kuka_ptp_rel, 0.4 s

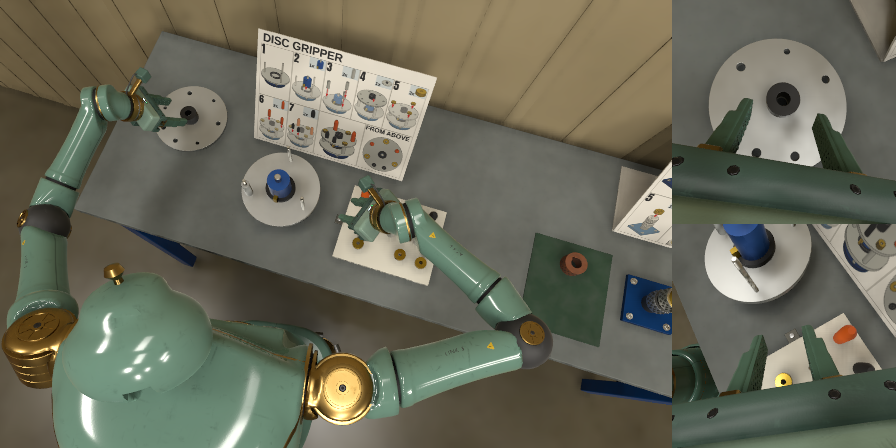R joints 93 74 -100 124 -101 50 -29, 433 -220 998, 29 54 -79, 88 -47 -1, 38. L joints 59 35 -42 65 -131 77 -55, 660 270 935, 43 -41 -81, -70 -71 -2, 65. Torso joints 350. Base. Camera 106 -219 2007, 28 3 -96, 13 -99 1

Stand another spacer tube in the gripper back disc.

R: PTP_REL {A1 -4.04, A2 11.35, A3 0.40, A4 -4.11, A5 9.86, A6 -1.03, A7 -16.61}
